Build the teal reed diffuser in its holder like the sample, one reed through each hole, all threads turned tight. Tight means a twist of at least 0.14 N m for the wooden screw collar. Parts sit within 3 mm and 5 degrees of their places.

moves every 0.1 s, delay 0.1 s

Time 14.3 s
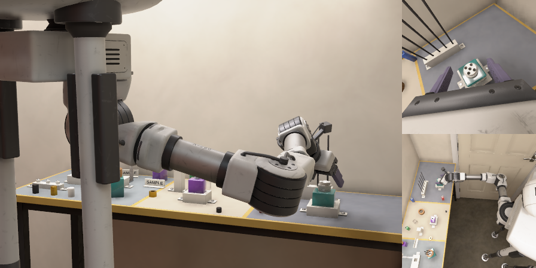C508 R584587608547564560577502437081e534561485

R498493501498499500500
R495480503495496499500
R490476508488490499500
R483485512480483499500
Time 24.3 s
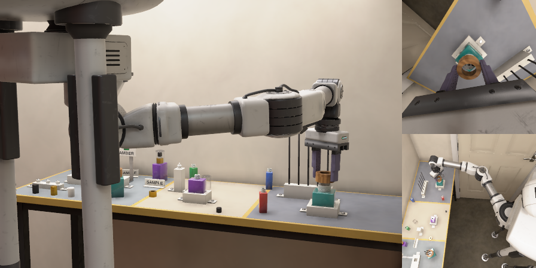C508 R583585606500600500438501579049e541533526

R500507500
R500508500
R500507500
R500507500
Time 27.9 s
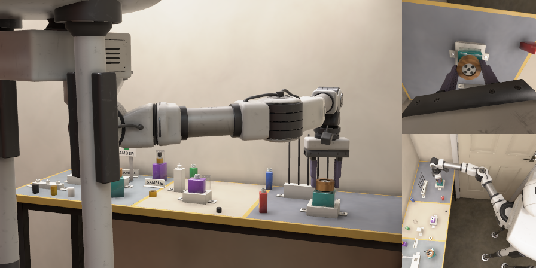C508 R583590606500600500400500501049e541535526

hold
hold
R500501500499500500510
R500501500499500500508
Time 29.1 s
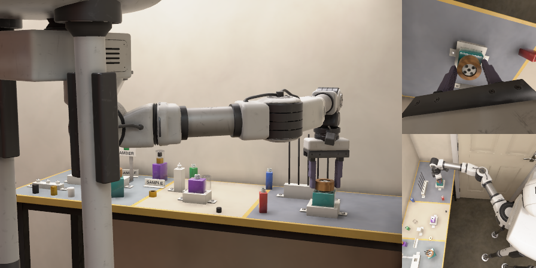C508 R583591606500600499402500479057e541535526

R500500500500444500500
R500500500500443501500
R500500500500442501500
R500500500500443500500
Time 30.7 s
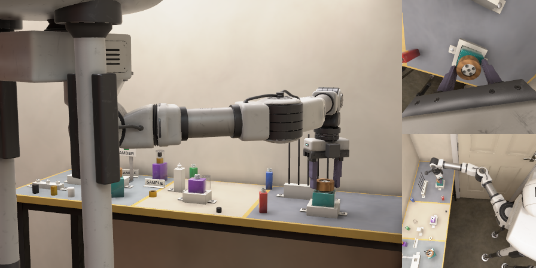C508 R583591606500600500593500537057e541536526

R500500500500447500500
R500500500500466500500
R500500500500487500500
hold
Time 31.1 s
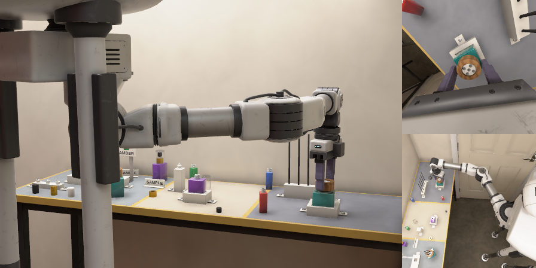C508 R583590606500600500555500584057e541535526

hold
R500500500500500500488
hold
hold
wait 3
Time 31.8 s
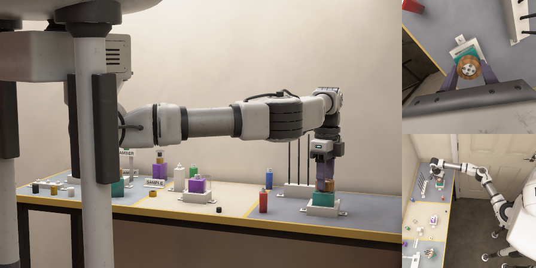C508 R583590606500600500554500584050e541535526

R500500500500504500494
R500500500500523500500
R500501500500544500500
R500501500500555500500
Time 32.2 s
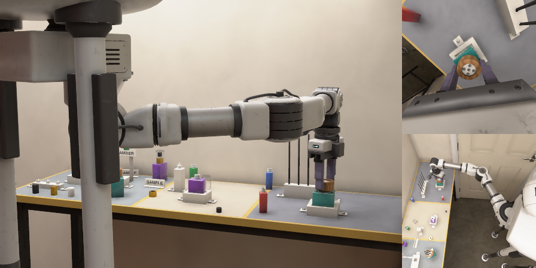C508 R583590606500600500572500570049e541535526

R500501500500557500500
R501501500500557500500
R501501500500557500500
R501501500500557500500e500502500
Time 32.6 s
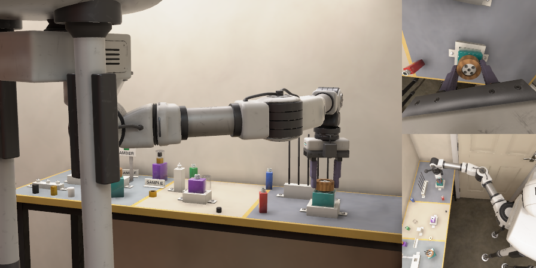C508 R583591606500600500600500495049e541535526

R501501500500557499500
R501501500500557499500
R501501500500557500500
R501501500500558500500
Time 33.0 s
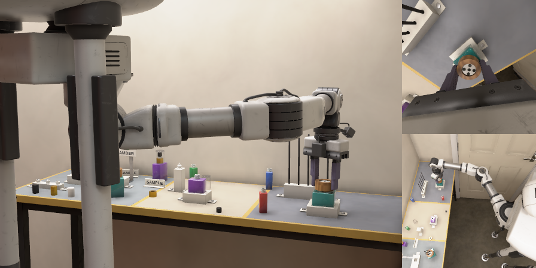C508 R583591606500600500564500423049e541535526

R501501500500558499500e501503501
R501501500499557499500
R501501499500557500500
R501501499500557500500
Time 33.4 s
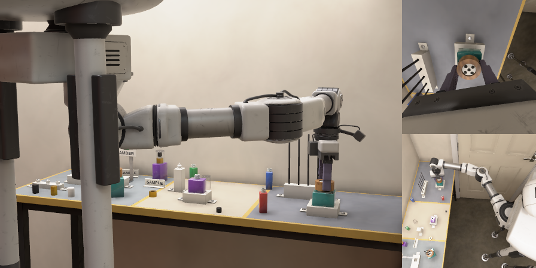C508 R583591606500600500486500401049e541536526

R501501499500557500500
R501501500499557500500
R501501500499557500500
R501501499499557500500
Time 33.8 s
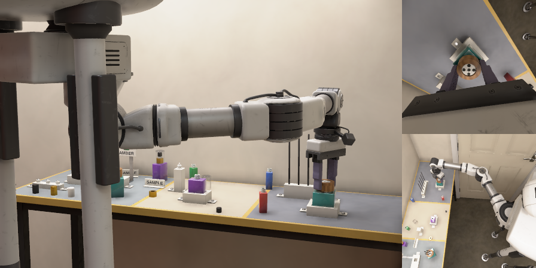C508 R583591606500600500417500443049e541535526

R501501499500553500500
R500501499500534500500
R500501499499514500500
hold
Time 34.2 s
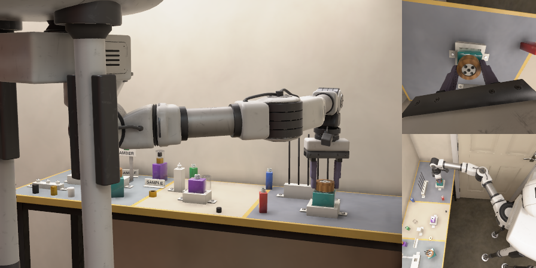C508 R583591606500600500400500501049e541535526

hold
R501500500500499500510
R501500500500499500508
hold
hold
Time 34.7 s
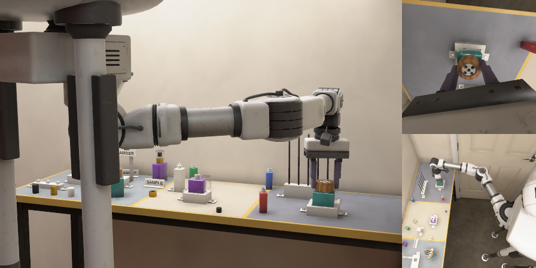C508 R583591606500600500400500501049e541535526

R500500500500496500500
R499500500500477500500
R499500500500456500500
R500500500500446500500
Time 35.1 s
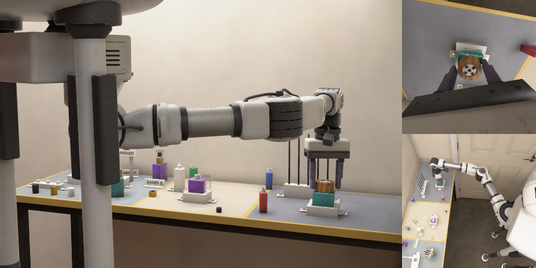C508 R583591606500600500401500488057e541535526

R500500500500444500500
R500500500500443500500
R500500500500443500500
R500500500500443500500
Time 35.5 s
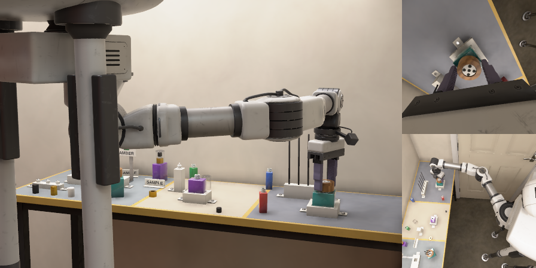C508 R583591606500600500440500420057e541535526

R500500500500443500500
R500500500500443500500
R500500500500443500500
R500500500500443500500
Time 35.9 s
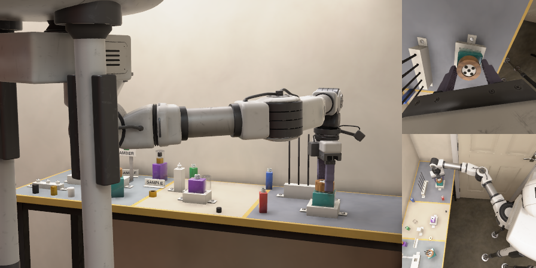C508 R583591606500600500518499402057e541535526

R500500500500443500500
R500500500500443500500
R500500500500443501500e500503501
R500500500500443501500
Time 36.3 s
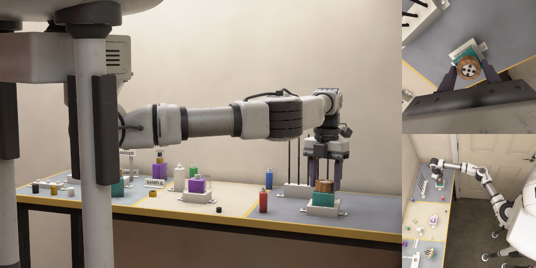C508 R583591606501600499585499447057e541535526

R500500501500443500500
R500500500501443500500
R500500500500447500500
R500500500500466500500
